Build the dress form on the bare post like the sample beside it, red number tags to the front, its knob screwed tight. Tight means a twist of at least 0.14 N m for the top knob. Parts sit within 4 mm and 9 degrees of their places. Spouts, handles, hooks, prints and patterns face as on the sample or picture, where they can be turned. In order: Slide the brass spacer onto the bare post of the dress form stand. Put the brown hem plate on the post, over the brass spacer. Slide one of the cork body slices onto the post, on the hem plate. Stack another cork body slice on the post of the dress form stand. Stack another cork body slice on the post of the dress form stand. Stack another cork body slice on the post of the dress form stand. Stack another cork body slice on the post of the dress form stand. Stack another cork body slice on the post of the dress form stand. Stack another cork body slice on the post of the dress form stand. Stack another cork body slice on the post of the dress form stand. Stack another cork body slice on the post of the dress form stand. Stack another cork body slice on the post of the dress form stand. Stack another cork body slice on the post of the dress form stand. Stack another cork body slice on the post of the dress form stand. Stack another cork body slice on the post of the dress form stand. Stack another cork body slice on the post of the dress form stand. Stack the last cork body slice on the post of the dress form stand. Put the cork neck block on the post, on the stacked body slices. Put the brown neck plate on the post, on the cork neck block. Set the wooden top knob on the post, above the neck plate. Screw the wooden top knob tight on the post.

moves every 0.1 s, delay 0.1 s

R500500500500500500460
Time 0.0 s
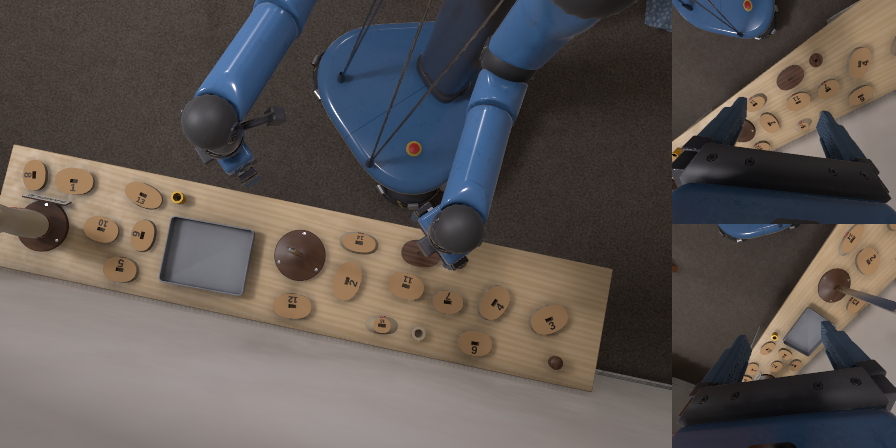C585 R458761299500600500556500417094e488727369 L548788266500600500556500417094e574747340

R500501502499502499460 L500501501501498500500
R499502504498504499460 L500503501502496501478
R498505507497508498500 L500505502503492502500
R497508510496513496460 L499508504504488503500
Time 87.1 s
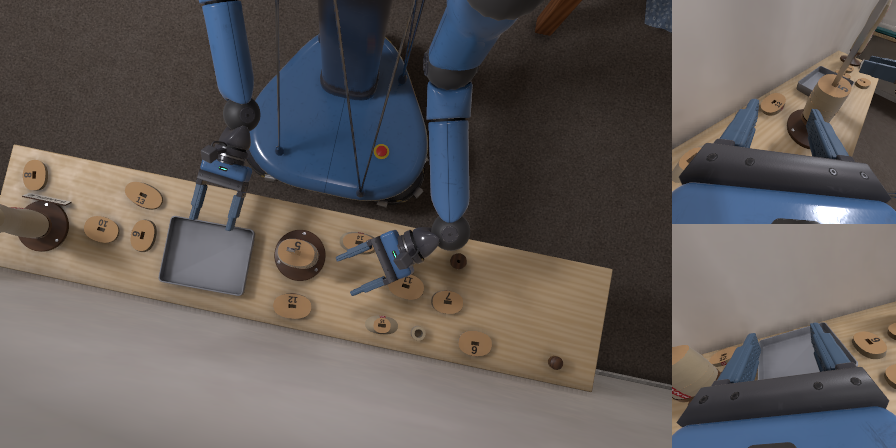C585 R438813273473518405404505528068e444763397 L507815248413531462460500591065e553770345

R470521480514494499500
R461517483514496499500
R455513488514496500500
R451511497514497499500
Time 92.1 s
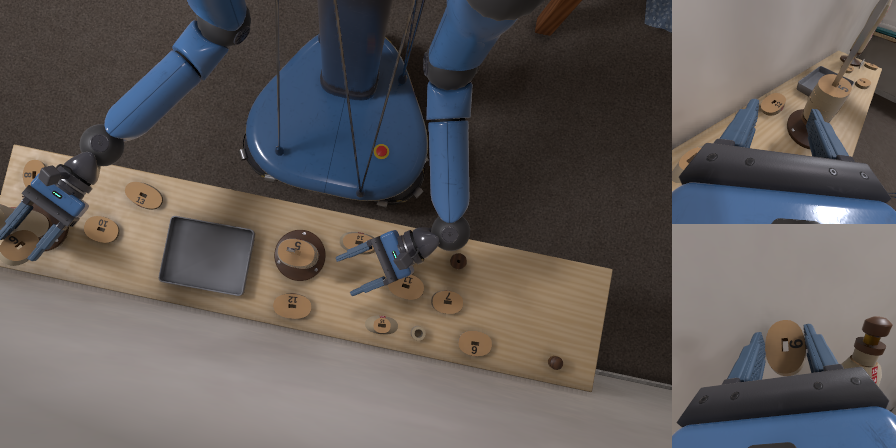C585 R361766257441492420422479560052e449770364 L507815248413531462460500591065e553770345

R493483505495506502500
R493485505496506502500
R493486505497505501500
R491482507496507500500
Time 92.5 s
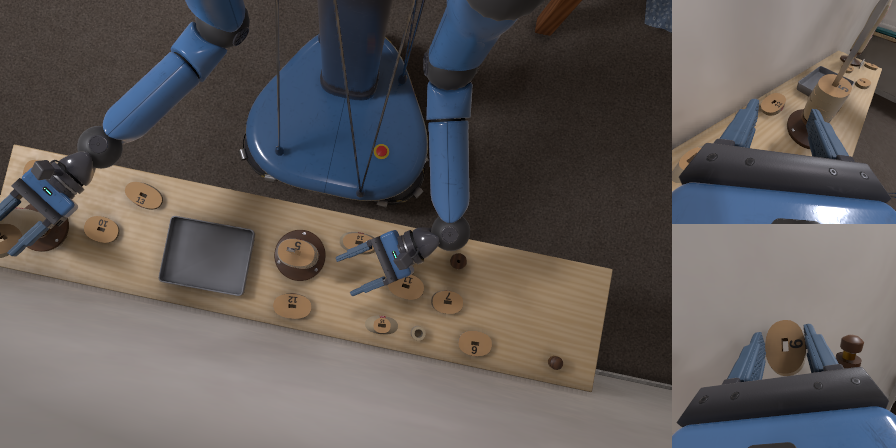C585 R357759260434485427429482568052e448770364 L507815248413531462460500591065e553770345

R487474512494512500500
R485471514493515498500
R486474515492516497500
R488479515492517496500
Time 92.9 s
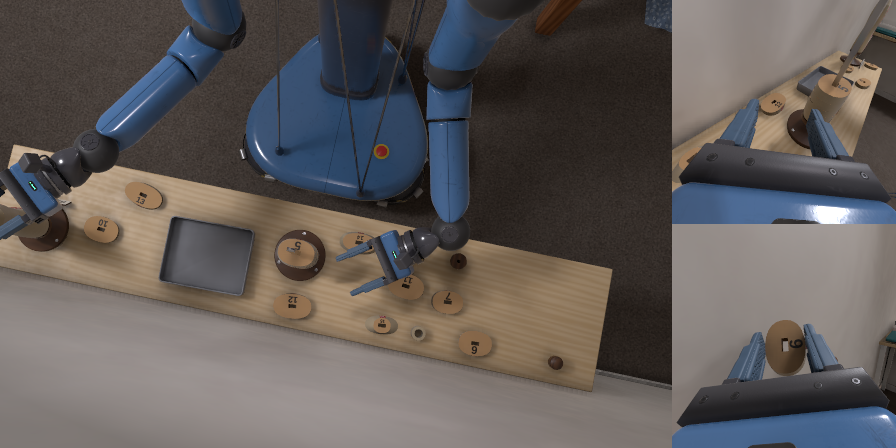C585 R351748265421480442442490581052e447770362 L507815248413531462460500591065e553770345

R491484513493516494500
R495489511494515492500
R498493510495515491500
R501497509495515490500
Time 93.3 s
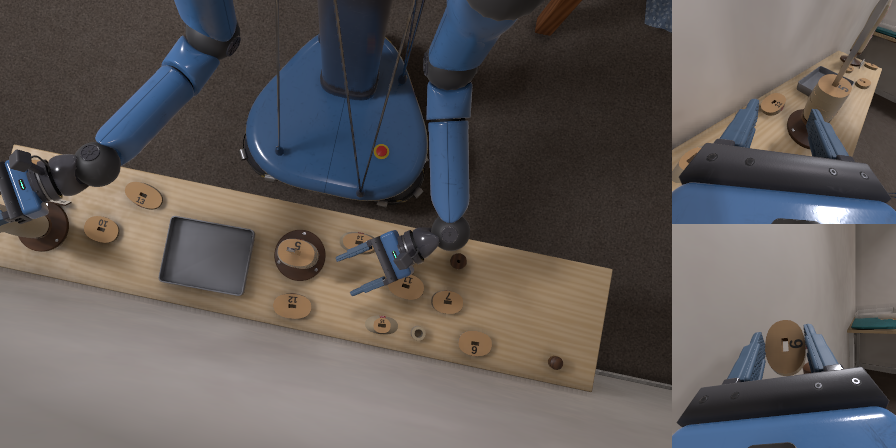C585 R348742270408484464463504593052e444770358 L507815248413531462460500591065e553770345

R505500508495515490500
R508503508496514489500
R511505507497513488500
R514507507497512487500
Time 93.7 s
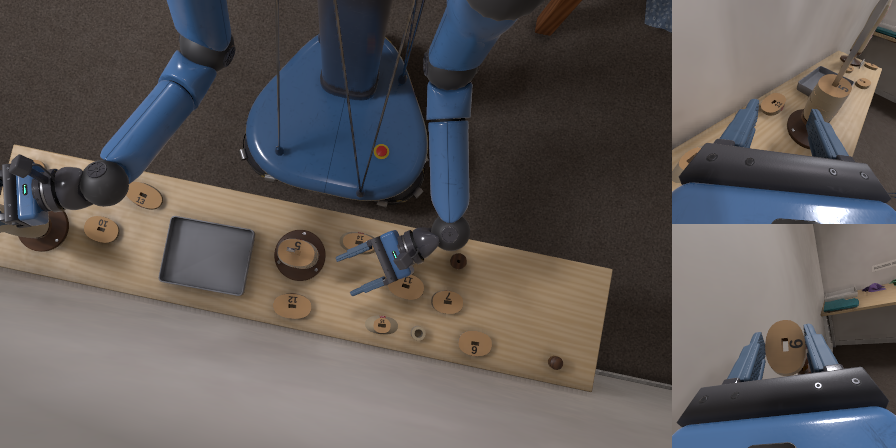C585 R351742274401498485485514598052e442769351 L507815248413531462460500591065e553770345

R517509506497512487500
R517509505498510488500
R514506503499507491500
R509504502500504494500
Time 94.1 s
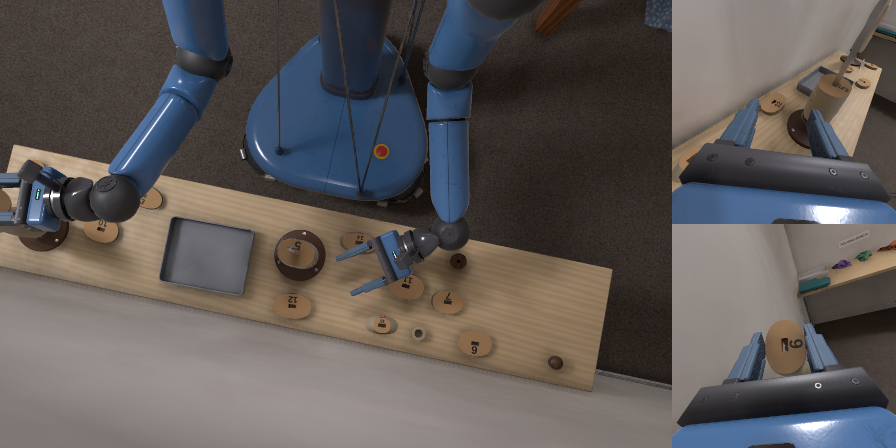C585 R358746276401516501504518598052e441768345 L507815248413531462460500591065e553770345

hold
hold
hold
R500500500
hold
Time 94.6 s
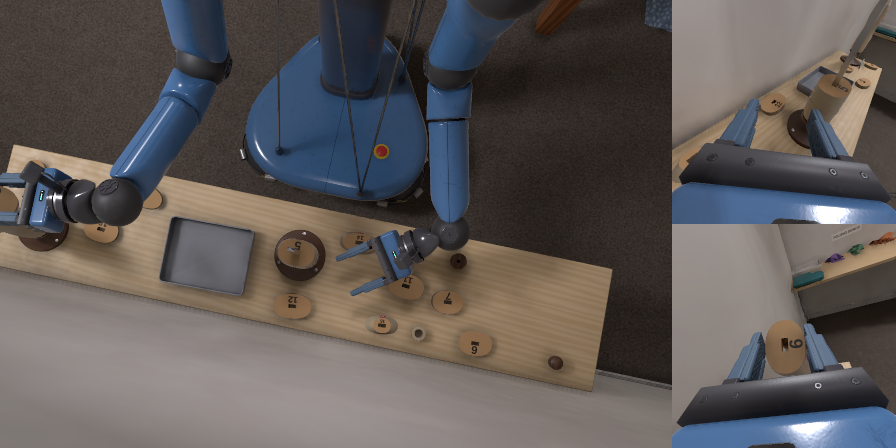C585 R359747277402519503507517598052e441768344 L507815248413531462460500591065e553770345

B500503500
B500510500
R501499500 B500518500
B500526500
B500533500
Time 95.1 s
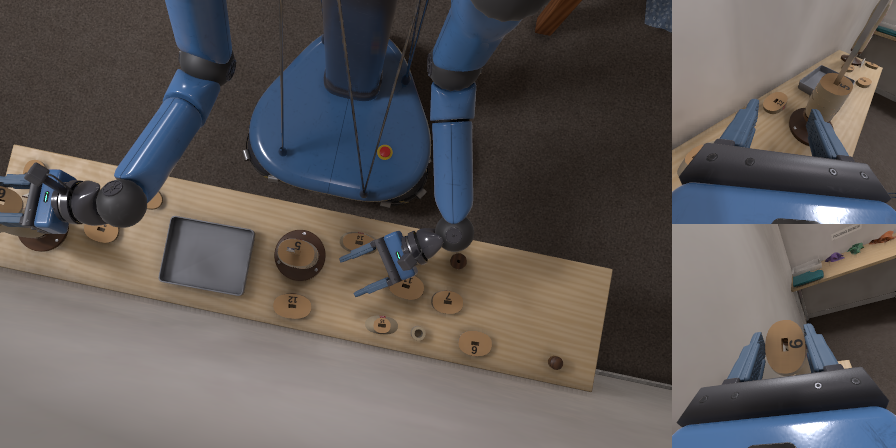C585 R362747276402520503507517598052e445768343 L510815247413531461460500591065e557770344

B500540500
B500545500
B500549500
B499553500
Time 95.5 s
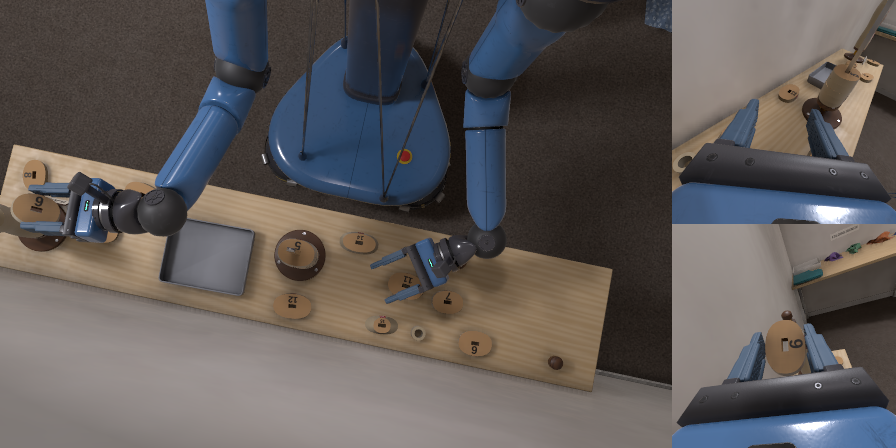C585 R380747272402519503507517598052e461768340 L527815244413531461460500591065e573770341

B499556500
B500558500
B500560500
B500560500
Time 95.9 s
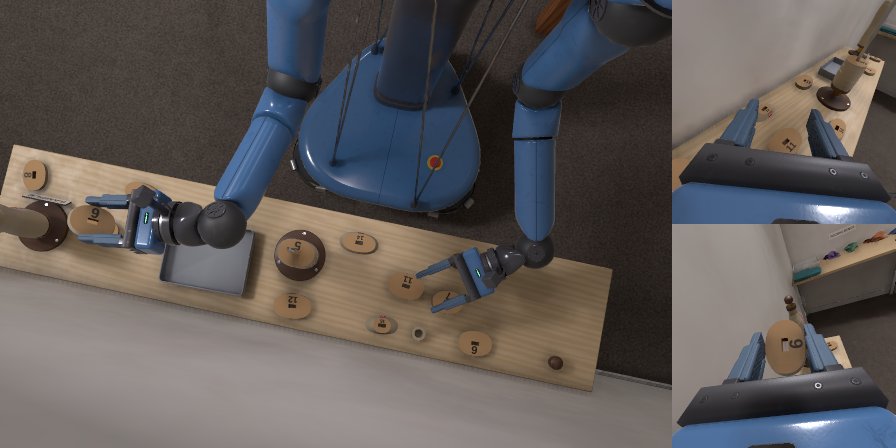C585 R403747268402519503507518598052e485768335 L551815239413531462460500591065e597770336

B500559500
B500556500
B499553500
B499549500
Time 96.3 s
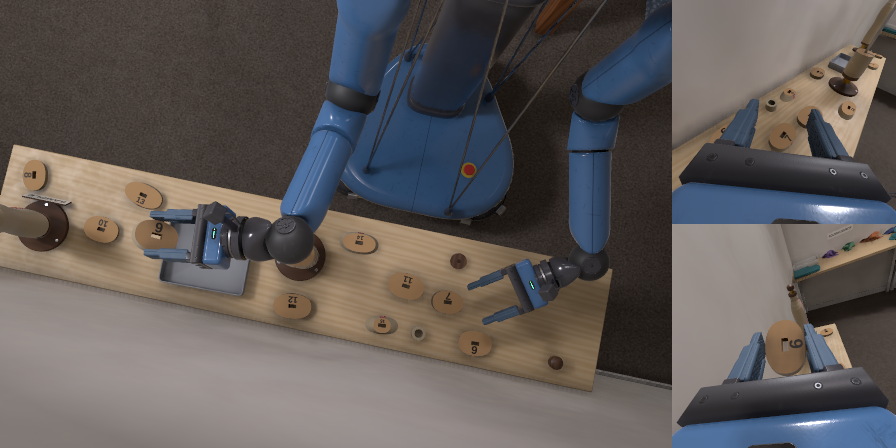C585 R430747262402519503507517598052e511768330 L577815234413531462460500591065e623770331

B500544500
B500539500
B500533500
B500526500
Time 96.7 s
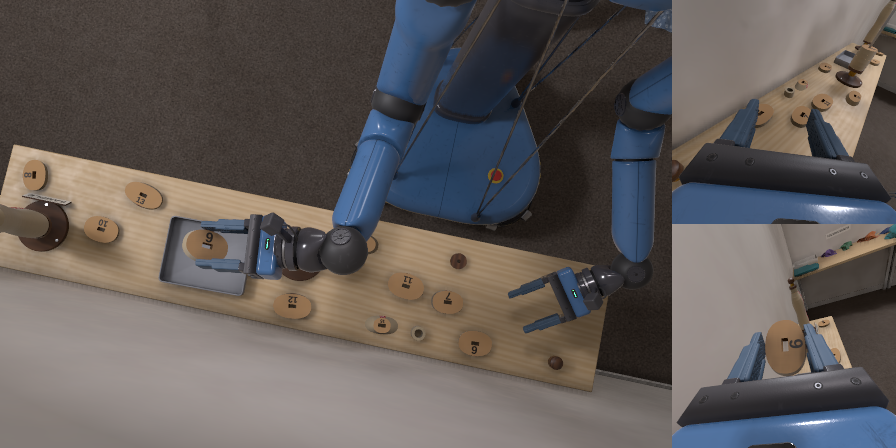C585 R449746259402519503507517598052e531768326 L597815230413531462460500591065e643770327

B500518500
B500510500
hold
hold
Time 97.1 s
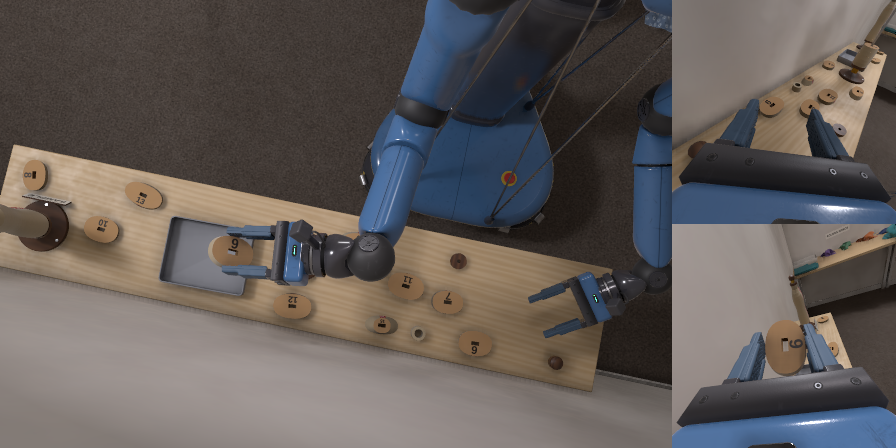C585 R458746257402519503507517598052e539768324 L606815228413531462460500591065e651770326

hold
hold
hold
hold
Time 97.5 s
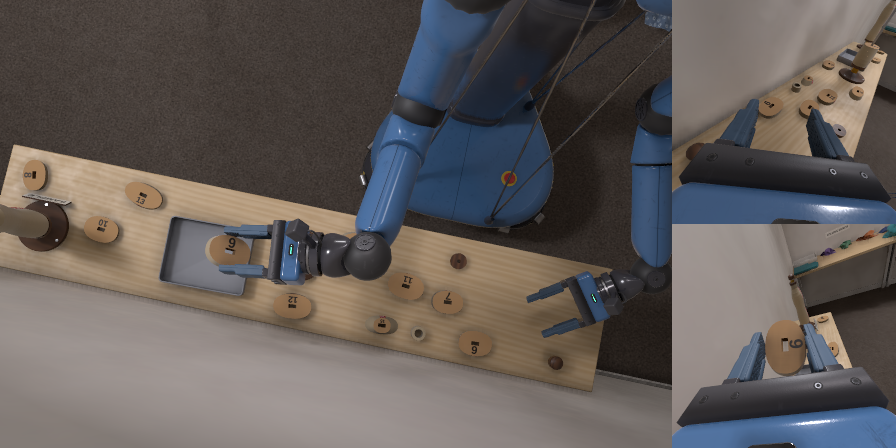C585 R457747257402519503507517598052e539768324 L605815228413531462460500591065e651770326

hold
hold
hold
R503502501500500498500 L493502501500502498500
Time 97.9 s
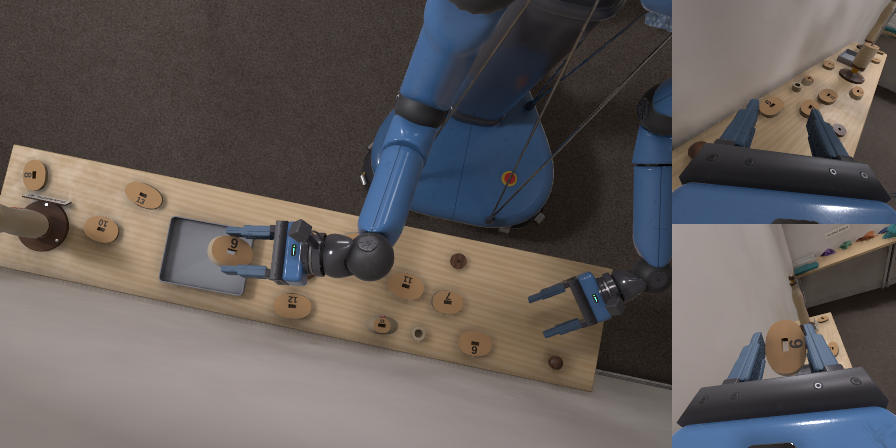C585 R458747257402519503507517598052e539768324 L605815228413531462460500591065e651770326

R508505501501500495500 L485505502501505496500
R513509501502500491500 L475508504501509493500
R518512501503500488500 L467511506501512491500
R521514501503500486500 L462513507502513490500
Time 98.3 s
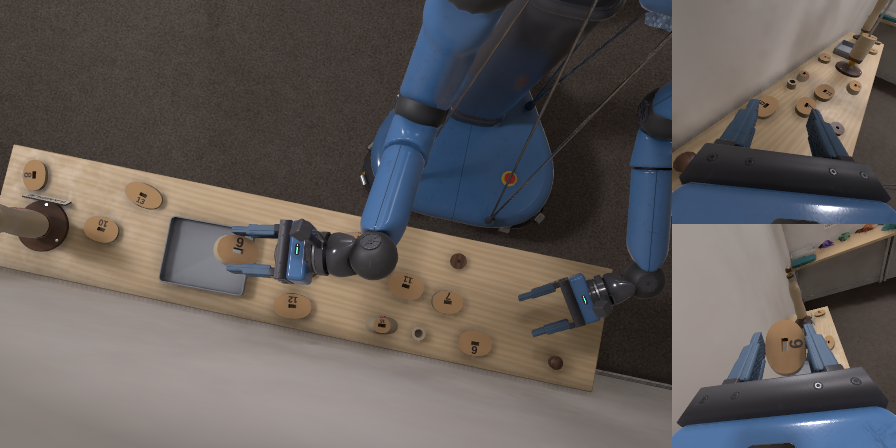C585 R461749258404527504508515599052e540768324 L599817229412537469467501594065e651770323

R522516502503501485500 L460514506502514489500
R523516503504501484500 L460514506501514489500
R523515503504500484500 L460513507501514489500
R522514502503500486500 L462512507502514490500
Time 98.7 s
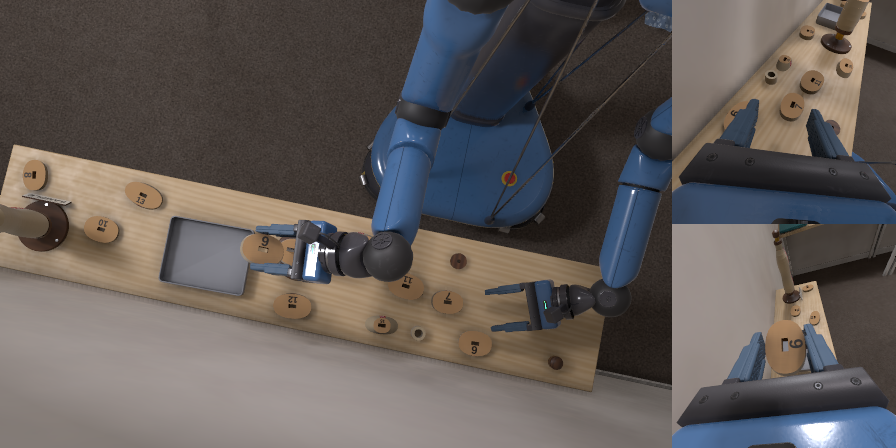C585 R470756259412547506511508599052e540767322 L581824231415551488487503599065e649770313

R520513502503501487500 L466511506502513490500
R515509502502500490500 L474509504501509492500
R509506501501500493500 L483506503501506495500
R505503501 L492502502
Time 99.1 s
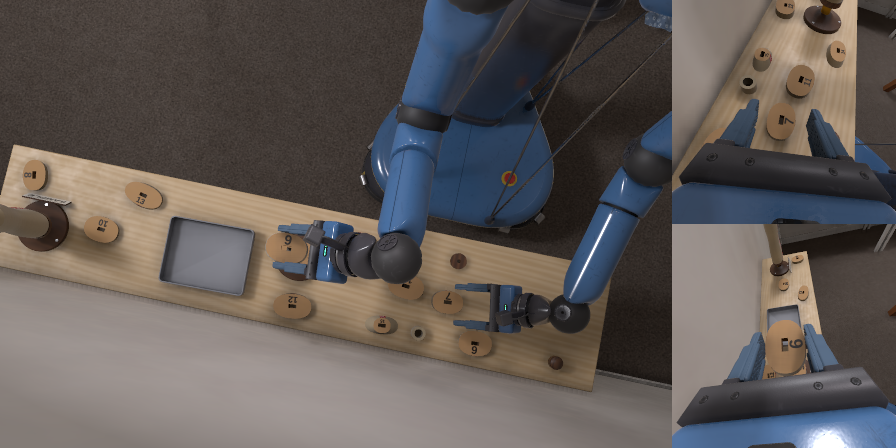C585 R479761259422562509512501599052e540767321 L566829234422563504506501600065e642767301

L498500501500501499500
hold
hold
R498504500
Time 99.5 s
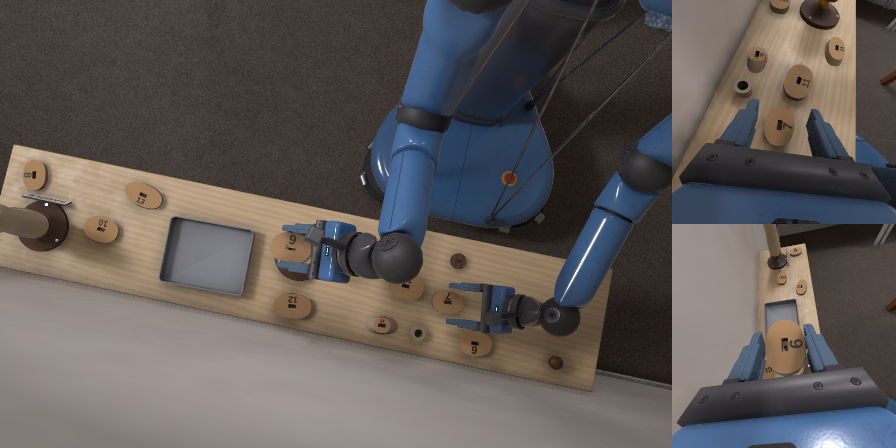C585 R480762260424564509512500599052e540767320 L564830234424565507509500600065e641766299

R496509499
R497512500
R499514500 L500501500
R500517500 L499508500
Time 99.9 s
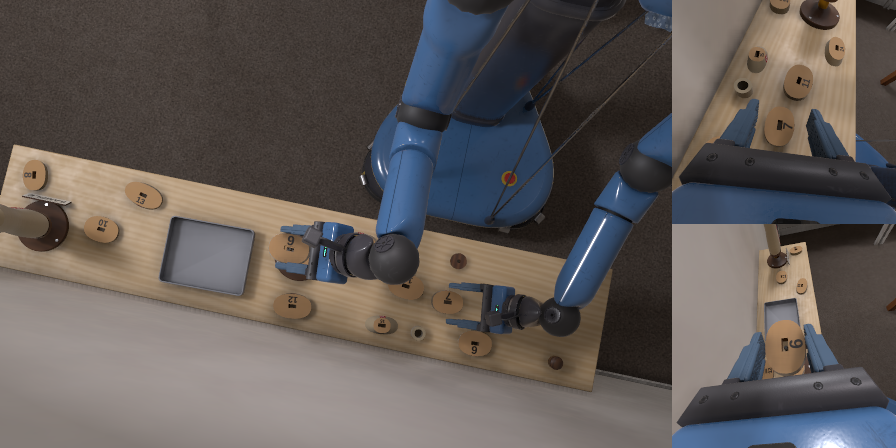C585 R479765259424564509512500599052e540767322 L564830234424565507509500600065e641766299

R500520500 L497516500
R500524500 L496522501500501501500
R500529500 L497524501
R500538500 L498520500
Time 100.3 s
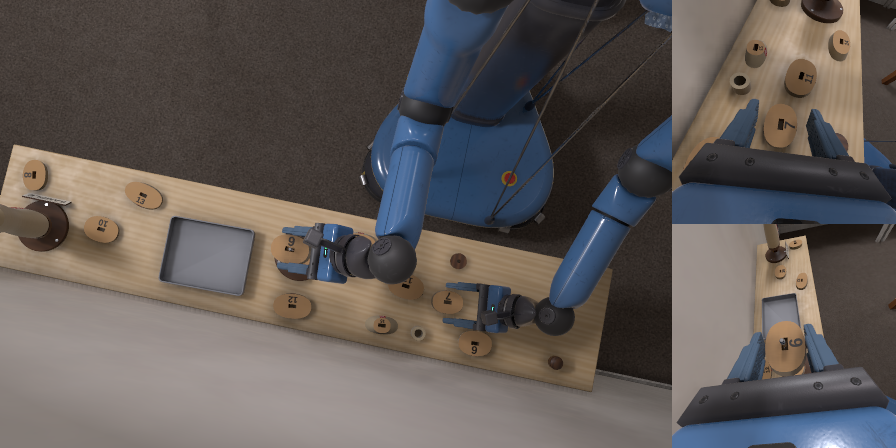C585 R479773259424564509512500599052e541768325 L563834234424564507509500600065e639765296

R500546501 L499514500500500499467
R500550501 L500507501
R500549501
R501540501 L501500500
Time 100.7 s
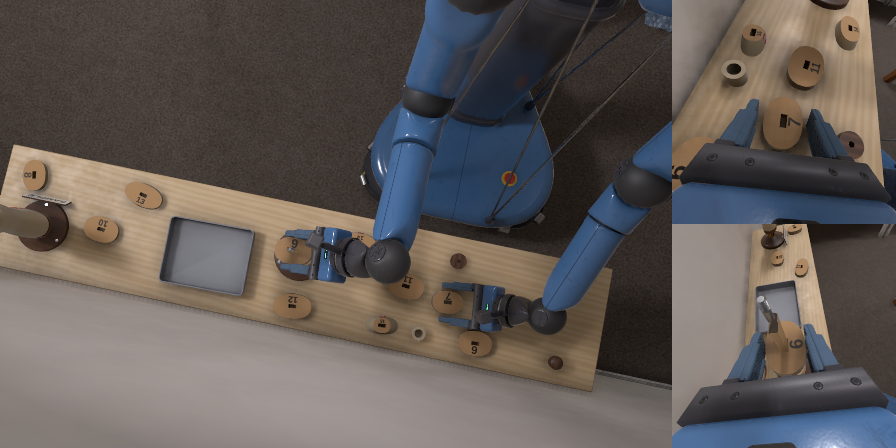C585 R479794259424564509512500599052e543769331 L562842234424564508510500600065e637764292

R501530500
R501520500
R500511501501500500513
R500504500
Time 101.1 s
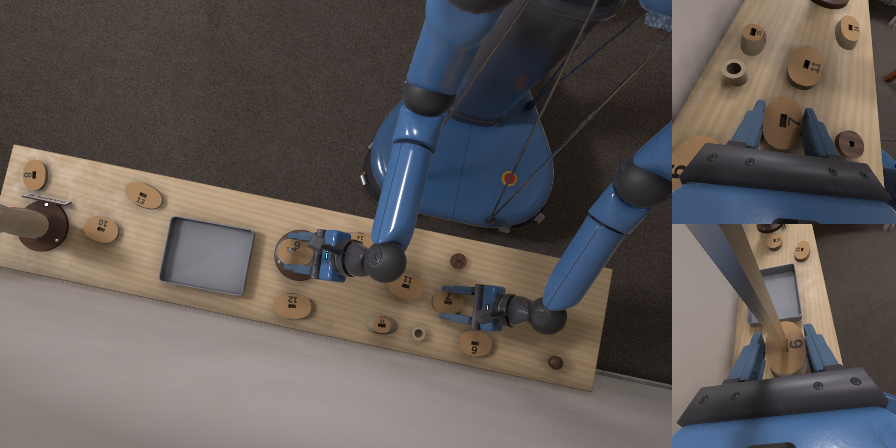C585 R479807259424564509512501599052e543769332 L562842234424564507510500600050e637764292

hold
R500500500
hold
hold
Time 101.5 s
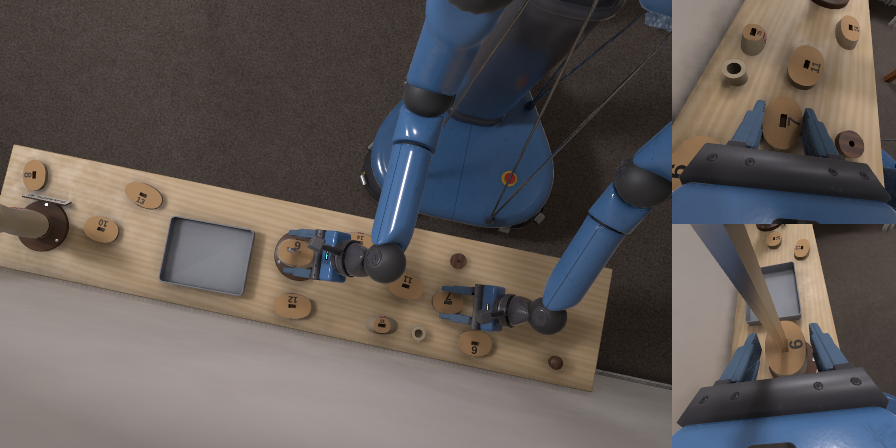C585 R479809259424564509512500599065e543769332 L562843234424564507510500600050e637764292

R507494499 L500493500
R515488499 L499484500
R523482503 L498472503500502501500
R528478509 L497463506500503502500
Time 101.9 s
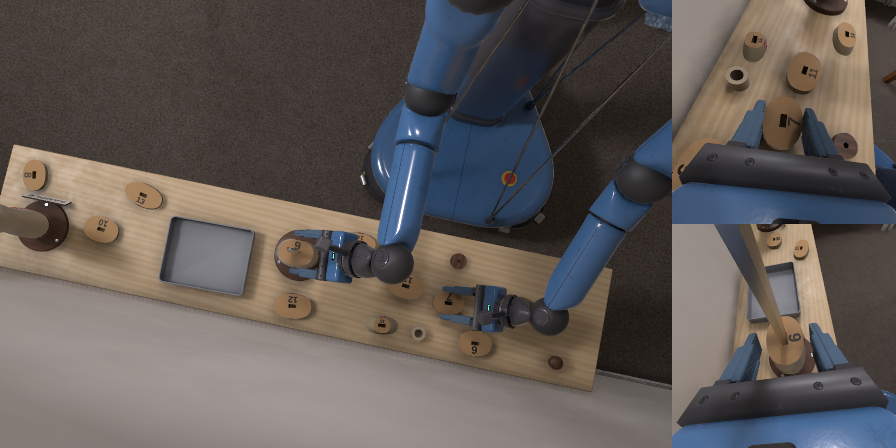C585 R483806259424564509512500599065e543769332 L562838234424564508510500600050e638764294

R526477519 L494455508500505502500
R517480530 L492452511501508502500
R498485536 L491451512501509503500
R480489536 L490451511501508503500
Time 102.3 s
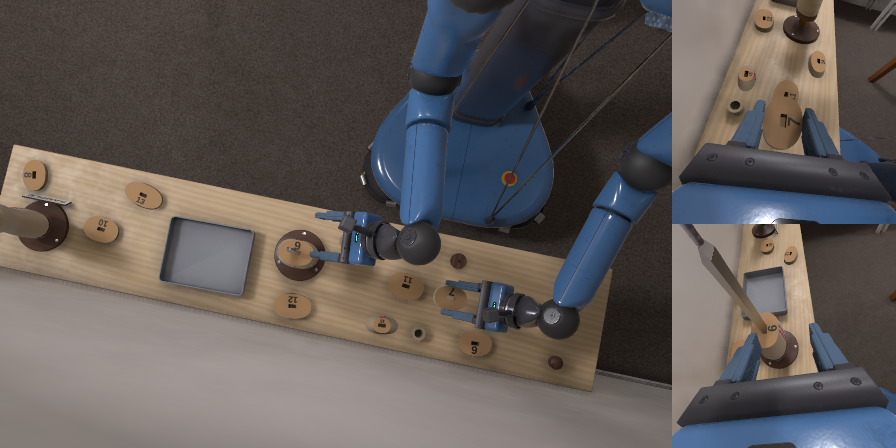C585 R492797269424564509512500599065e546770341 L560818238423562515519500598050e640766299

R465490528498500504500 L490453510502508503500
R455489518497499508500 L491457509502507503500
R450486508496499513500 L494468507501506502500
R448483501496498516500 L497479505500504501500
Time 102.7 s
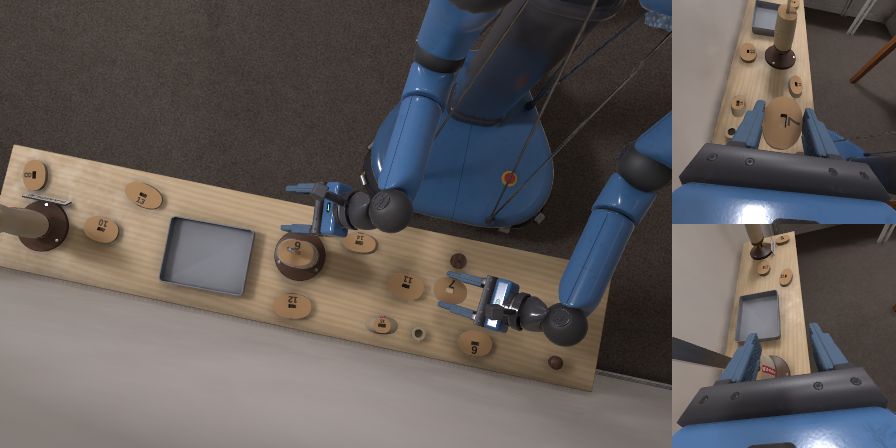C585 R476792280419558506511504599065e548770351 L556798242423559524529499596050e639766299

R449481497497496517500 L498490502
R451480495498495518500 L499497501
R453479494499495518500
R454479494500493518500
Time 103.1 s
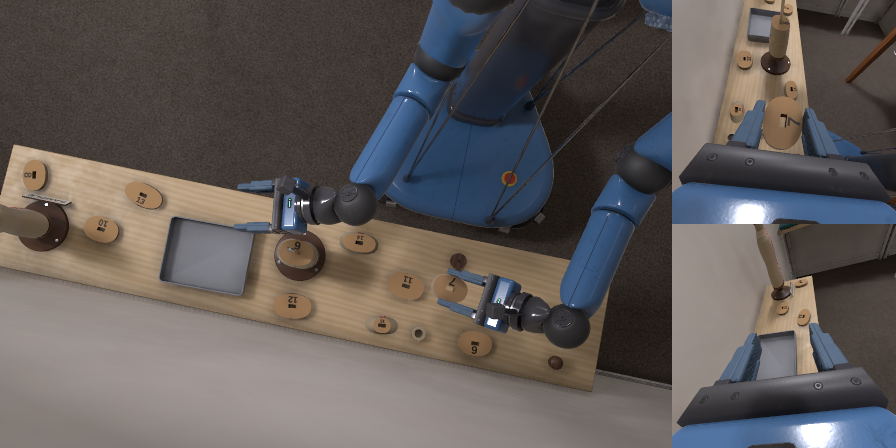C585 R454784278407536499503511599065e549770348 L555795243423558526532499595050e638766298

R457481494502492517500
R459482494504491516500
R461485494505490515500
R463488495506489514500
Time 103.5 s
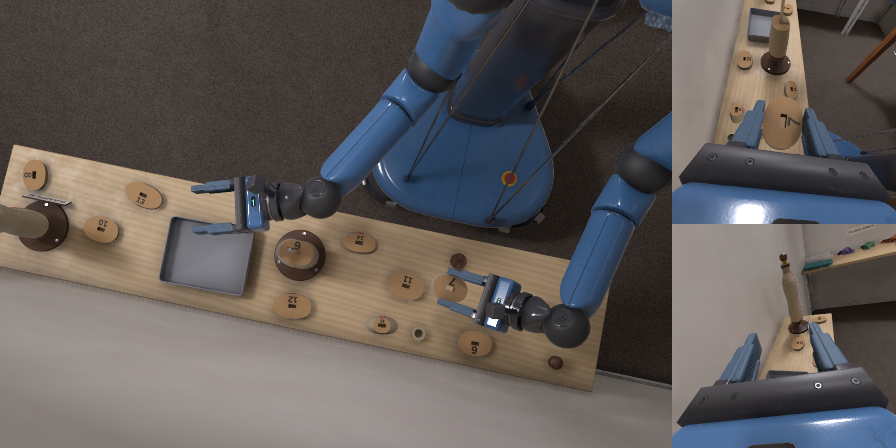C585 R437776276402515490491507599065e546770344 L555795243423558526532499595050e638766298

R466493496508488512500
R469497497509487510500
R472503499510486508500
R474508500511486505500
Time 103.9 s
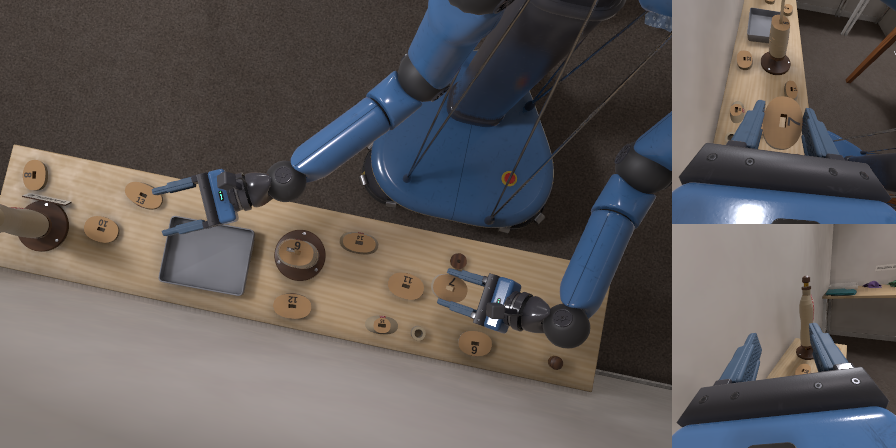C585 R420773274404498471472491595065e541770340 L555795243423558526532499595050e638766298

R478516503511486502500
R481519506511486501500
R485524509512486499500
R488529512512487496500
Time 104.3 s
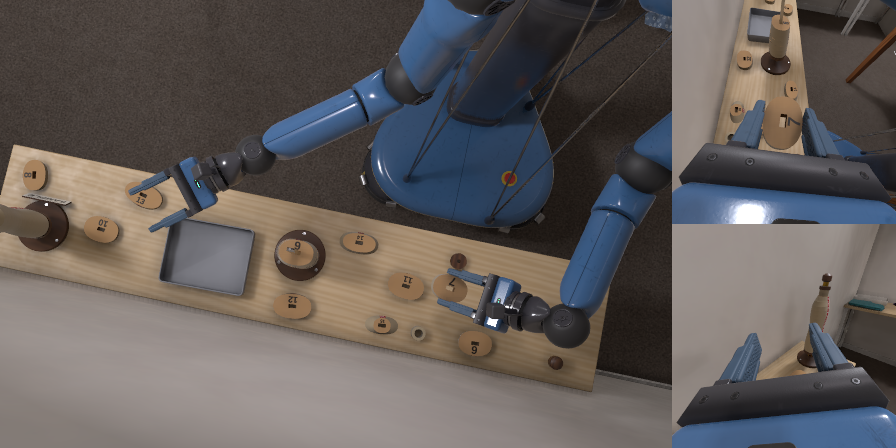C585 R411780276413501452453474584065e535769338 L555795243423558526532499595050e638766298

R492534515511487493500
R495534518511487493500
R499536521511488491500
R502536524510489489500
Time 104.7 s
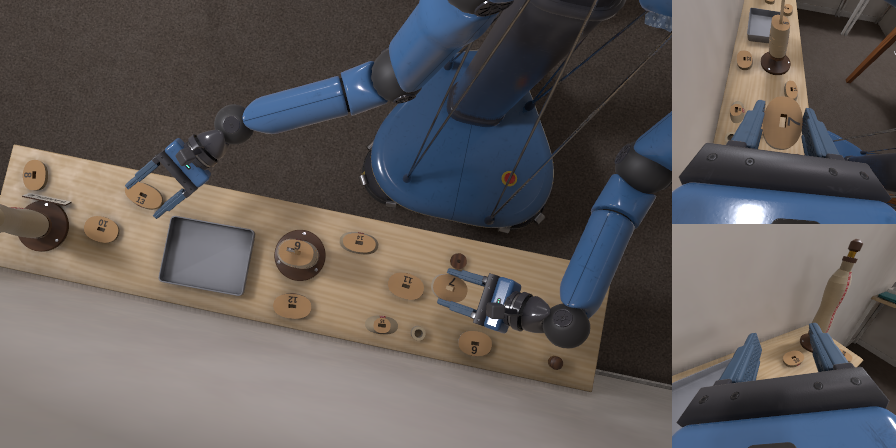C585 R408795283425518437435465568065e529768339 L555795243423558526532499595050e638766298

R507536526509489488500
R510535528508490487500
R514534530507490486500
R517532532506491486500
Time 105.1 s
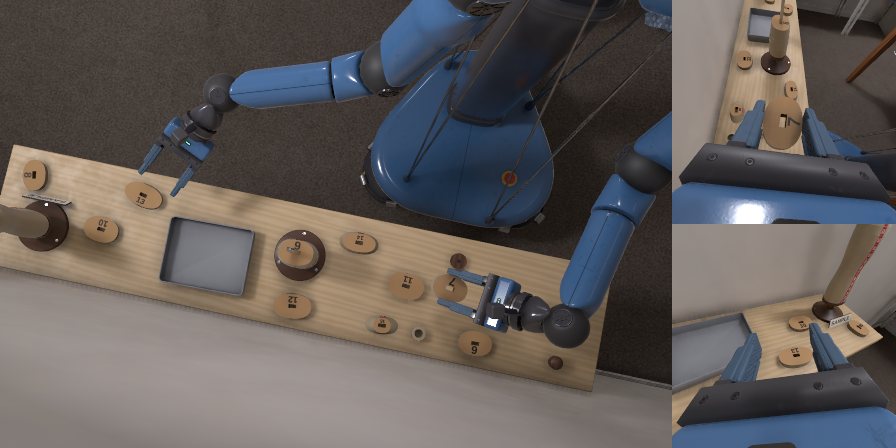C585 R411811295441540430419471552065e524767341 L555795243423558526532499595050e638766298

R520531533506492485500
R522528533505492485500
R524524532504492485500
R525521529503493485500
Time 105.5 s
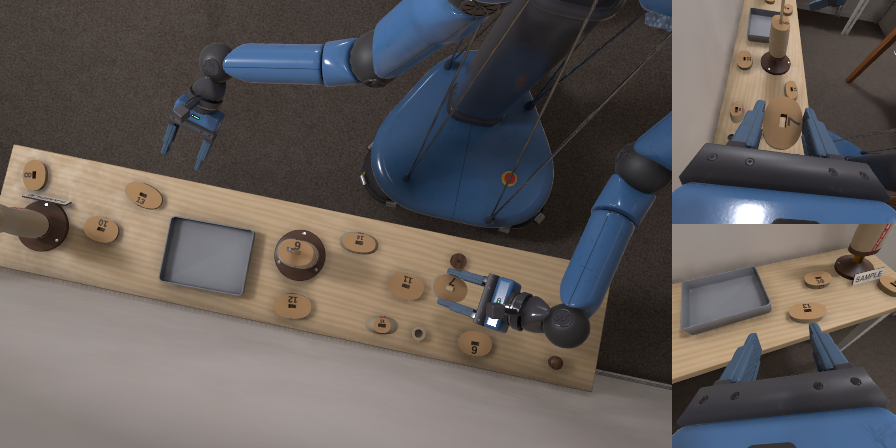C585 R420824310461557428409487539065e519766345 L555795243423558526532499595050e638766298

R519514523503495488500
R513508515502497492500
R507504507
hold
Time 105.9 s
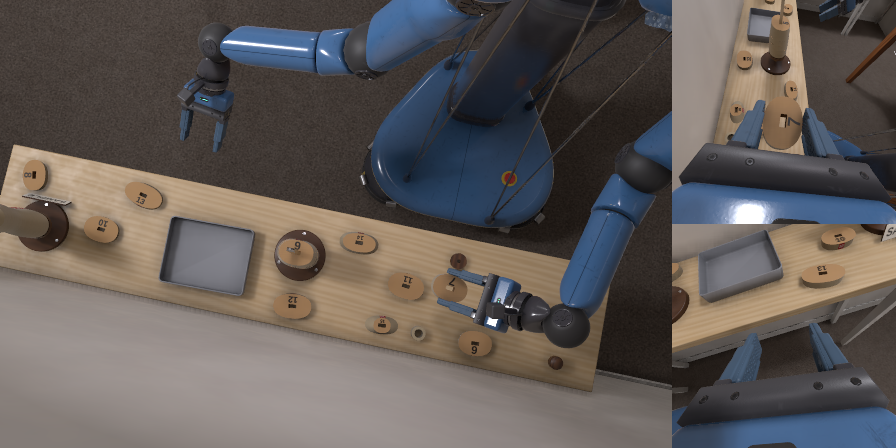C585 R427829319475564427406500533065e516765348 L555795244423558526532499595050e638766298

hold
hold
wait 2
B499498501
B498495502
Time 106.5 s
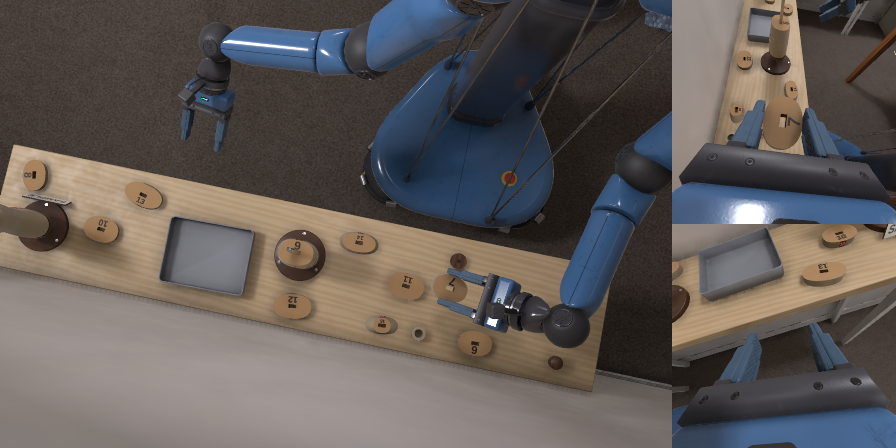C585 R427830319475564428405500533065e516765349 L555795243423558526531499595050e638766298

B497490504
B496486506
B495482507
B493479508
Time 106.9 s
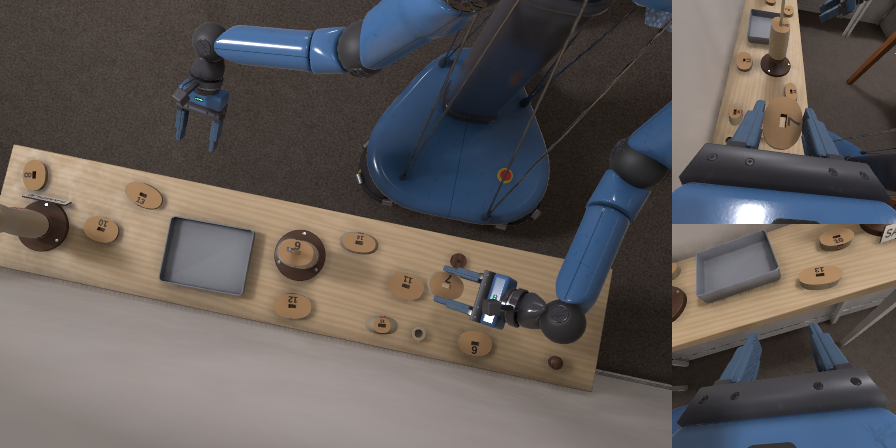C585 R424829319476564427405500531065e513765349 L552795245423558525530499595050e636766301

B492476510
B491473511
B490469512
B490466513
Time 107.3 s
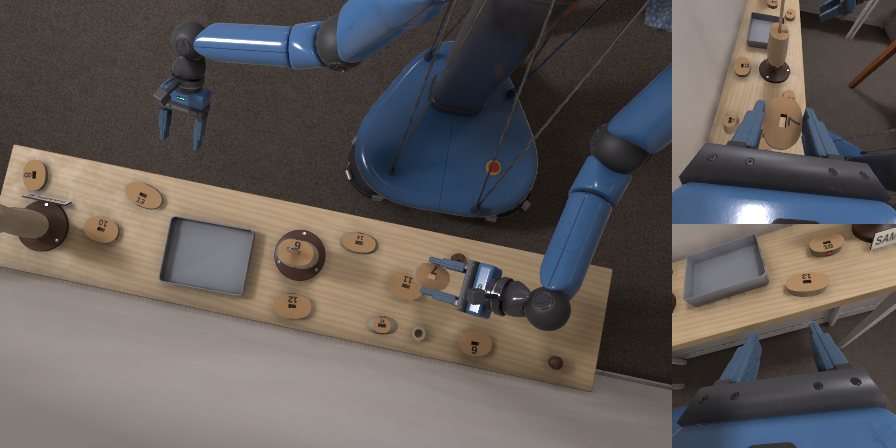C585 R414829319478564426404500528065e503765352 L545795249422558522527499596050e627766307

B489464515
B488461516
B487459516
B487457517
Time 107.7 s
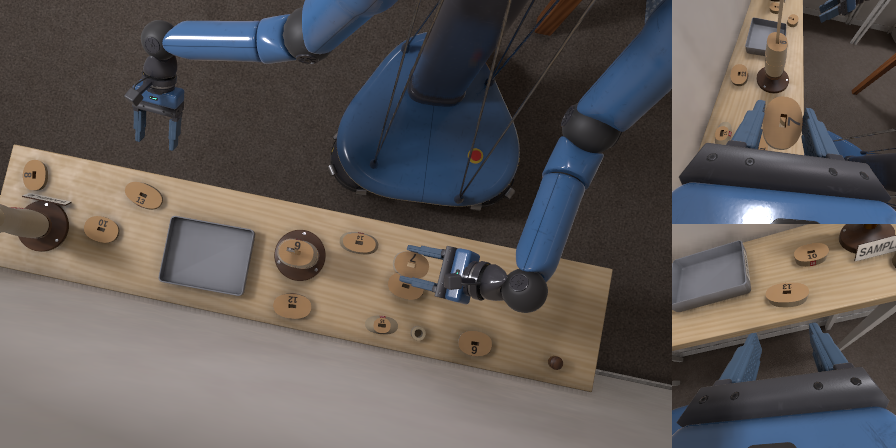C585 R401829319481564426403500524065e489765356 L535795255421558519523499597050e615766316

B487456518
B486455518
B486454518
B486454519
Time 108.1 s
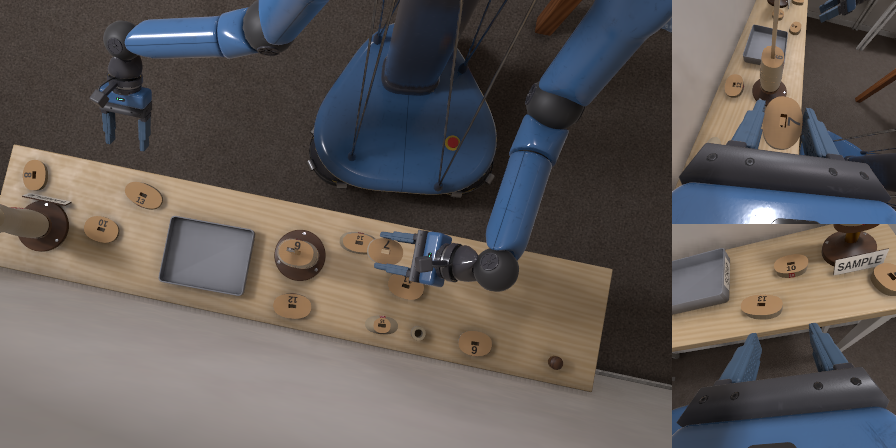C585 R385829317486564425402500519065e471765359 L522795261420558514517499598050e599766326

B486453519
B485454519
B485454518
B486455518
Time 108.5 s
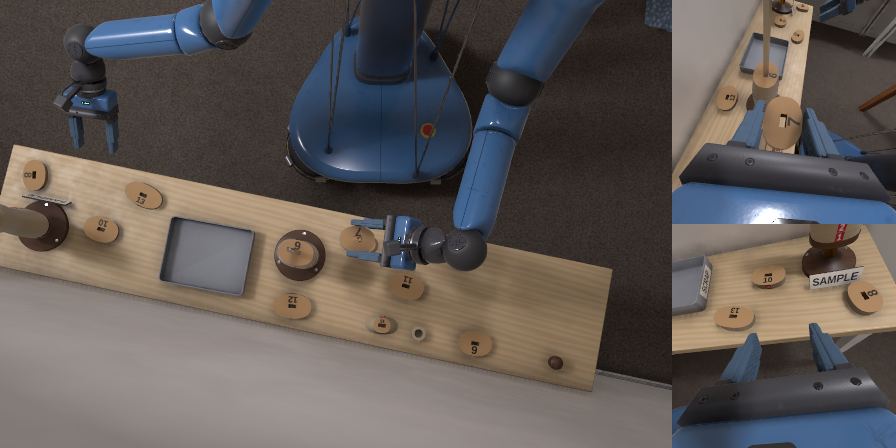C585 R368830315490564424401500513065e452765361 L508795267420559510512499599050e581766336

B487456518
B487457517
B487459516
B488461516
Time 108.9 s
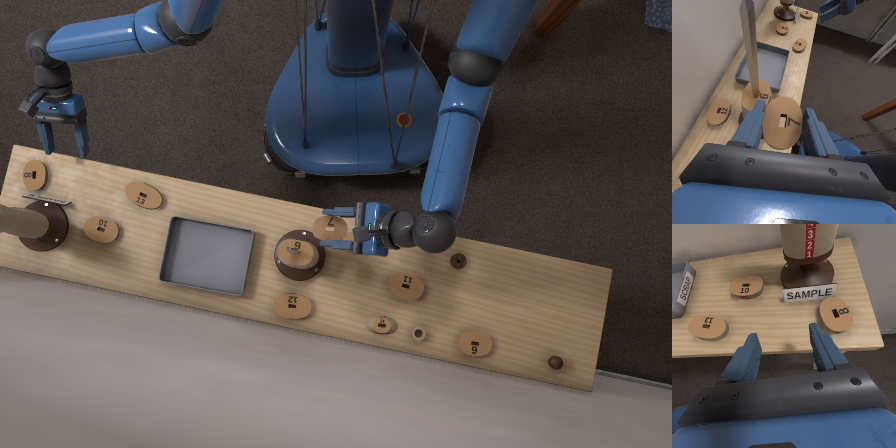C585 R352830312494564424400500508065e433765363 L495795271419559505506499600050e564766345

B489464515
B490466514
B490469512
B491472511
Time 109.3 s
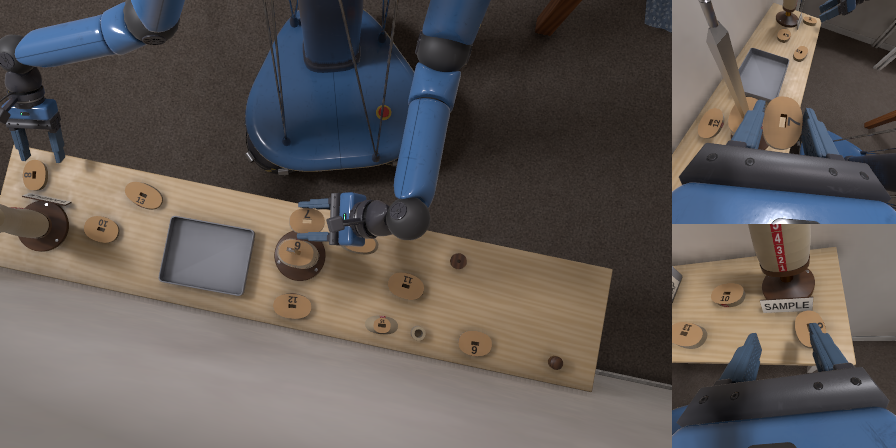C585 R340830308498564423400500503065e418765363 L484795274419559502502499600050e549766351

B492476510
B494479509
B495483507
R501499500 B496486505
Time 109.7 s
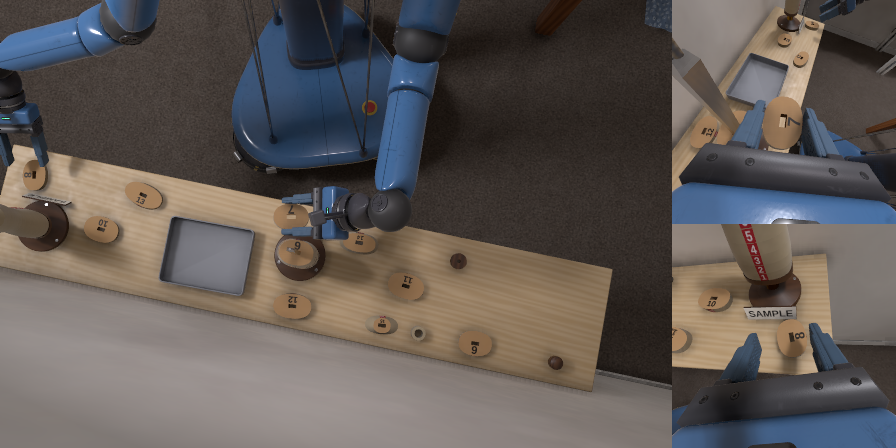C585 R332830306500564423400500500065e407765363 L477795276419559499499499600050e539766355

B496490504
B498494502
hold
hold
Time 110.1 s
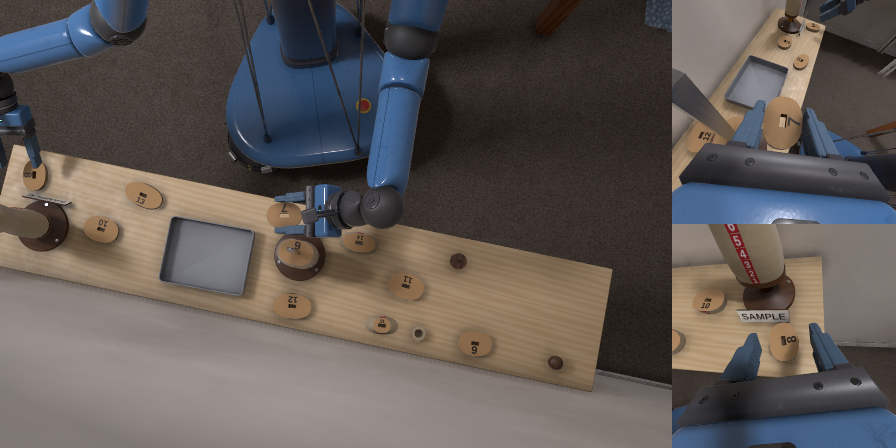C585 R328830305501564423400500499065e403765363 L474795277419559499498499600050e535766356

hold
hold
hold
hold
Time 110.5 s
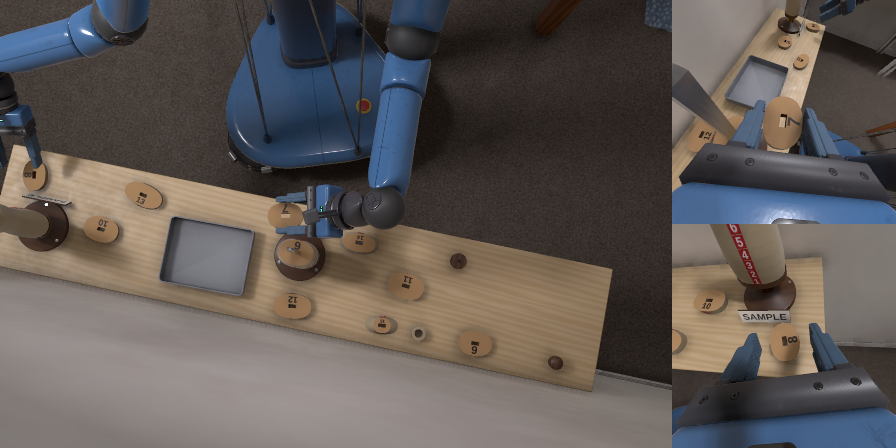C585 R329829305500564423400500499065e403765363 L475795276419558499498499600050e535766356

L499491501500501499500
L499480502500503499500
L498466504500506498500
L497456505499508498500
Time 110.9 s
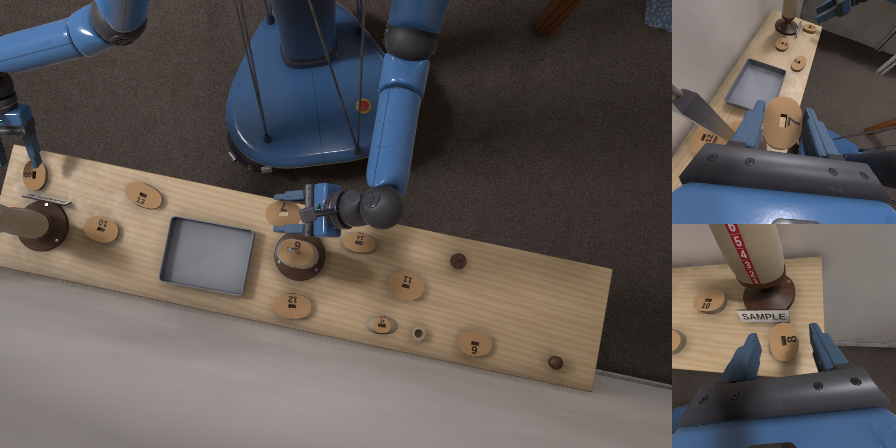C585 R329830305501564423400500499065e403765363 L474789277420560501501499600050e534766355

L497450504499509497500
L498449501500509497500
L502456491500508498500
L507467479500506498500
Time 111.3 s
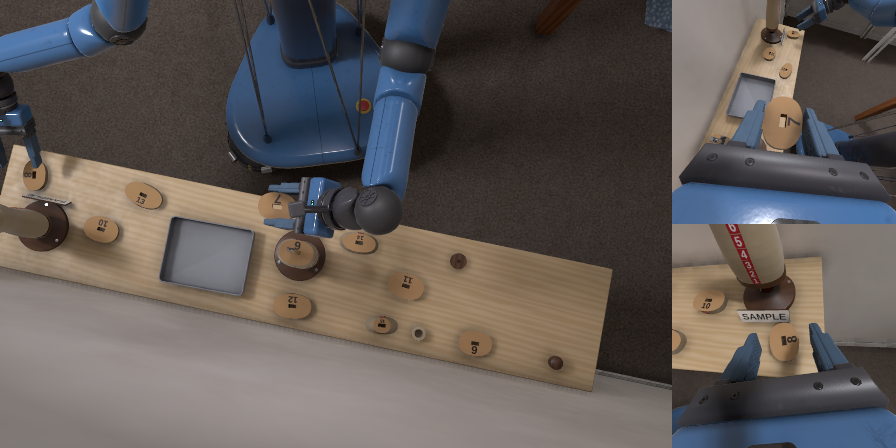C585 R329830305501564423400500499065e403765363 L473767278423563510514500599050e532762346

L512483467500504499500
L514496461
L512502466
L509502477
